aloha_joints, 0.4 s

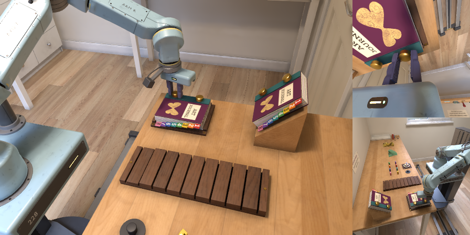R joints -88 60 -61 98 -99 -72 129, 390 428 57, 0 1 -100, -97 23 0, 23. Torso joints 494. Base. Camera 653 -278 611, -26 70 -66, 95 29 -6
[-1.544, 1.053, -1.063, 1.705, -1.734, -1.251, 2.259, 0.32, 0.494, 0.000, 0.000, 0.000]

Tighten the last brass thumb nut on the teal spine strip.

[-1.547, 1.091, -1.097, 1.678, -1.681, -1.305, 2.793, 0.00, 0.495, 0.000, 0.000, 0.000]
